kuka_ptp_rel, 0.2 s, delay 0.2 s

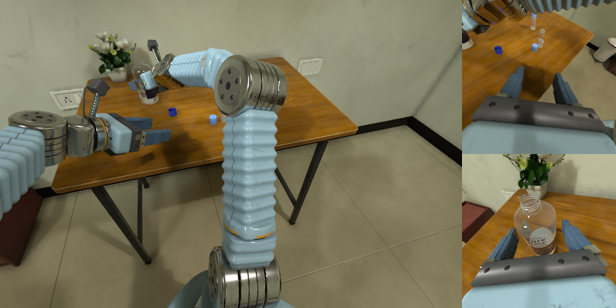R joints 49 16 22 88 22 8 130, 634 -569 780, 87 -22 -44, -24 -97 0, 88. L joints -62 43 -19 80 67 50 91, 377 -355 818, -15 -87 -47, -99 17 0, 60. Torso joints 255. Camera 12 -73 1161, 35 -61 -71, -87 -49 0

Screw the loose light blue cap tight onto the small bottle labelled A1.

R: PTP_REL {A1 0.91, A2 -0.71, A3 0.83, A4 0.81, A5 0.44, A6 -0.04, A7 -0.42}
